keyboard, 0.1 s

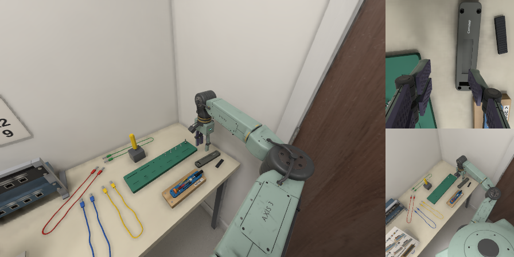R 53 478 550, 0 100 0, 59 0 -80, 48. Base. Camera 567, 0 57 82, 100 0 0

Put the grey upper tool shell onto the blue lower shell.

> d4 f4 s2
